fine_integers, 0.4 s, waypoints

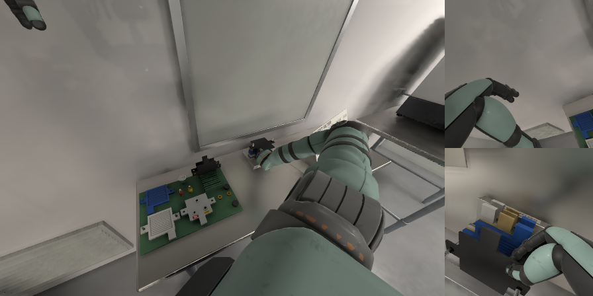R 329 -657 121, 66 -75 -4, -1 4 -100, 0, tips 14 32 104, 19 44 105, 4 45 105. L 423 -76 688, 0 0 -100, -100 0 0, 81, tips 13 10 103, 18 -89 104, 3 -90 105. Base. Head -46 41. Camera 51 -64 691, 52 -54 -66, -72 -70 0
32919,-65682,12147,-6764,18421,-17661,0,1392,3249,10372,1867,4410,10492,358,4464,10512,42315,-7623,68847,22216,-22196,-42,8060,1273,1031,10332,1781,-8901,10427,342,-8950,10525,0,0,0,-7983,7210

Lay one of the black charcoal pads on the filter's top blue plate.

32987,-65688,11805,-8054,20066,-16671,55,1385,4199,10022,1746,3673,10148,378,4048,10310,42343,-7611,68825,22214,-22212,-11,8060,1273,1031,10332,1781,-8901,10427,342,-8950,10525,-17,31,4,-7980,7214
